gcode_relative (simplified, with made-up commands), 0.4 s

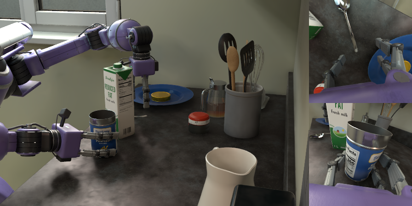R 590 -247 1018, 68 68 -26, 71 -71 0, 78. L 663 83 1035, 0 0 -100, -39 92 0, 98. Camera 893 -1388 1563, -12 93 -34, 99 12 -1

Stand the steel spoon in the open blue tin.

T1 G91 G1 X0.0 Y0.0 Z0.0 A0.0 B0.0 C0.0 S68.1
T2 G91 G1 X-4.8 Y-17.5 Z-0.3
